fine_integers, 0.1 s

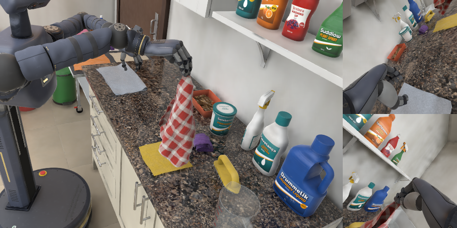R 679 -290 1146, 66 -10 -74, 73 -10 67, 0, tips 14 48 124, 23 49 125, 4 51 127, -13 46 122, -27 49 110. L 449 268 857, 14 -3 -99, -97 21 -14, 44, tips 15 -18 124, 21 -76 125, 4 -76 125, -13 -76 121, -28 -79 109. Base. Camera 600 -1069 1509, 6 83 -56, 99 1 12
67867,-28955,114624,18968,16441,6298,0,1384,4833,12384,2284,4946,12546,406,5082,12729,-1264,4647,12180,-2719,4939,10965,44919,26828,85716,-19103,23735,-1654,4353,1508,-1754,12396,2139,-7603,12540,382,-7611,12488,-1278,-7633,12149,-2797,-7886,10930,0,0,0

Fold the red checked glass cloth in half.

66818,-26321,114609,18882,16566,6336,0,1975,8081,10616,1798,2886,11519,472,3648,11899,-1264,4642,12181,-2756,4977,10963,44901,26844,85676,-19108,23737,-1654,4367,1521,-1763,12398,2067,-7678,12528,465,-7631,12487,-1275,-7638,12145,-2792,-7903,10928,-1,0,0
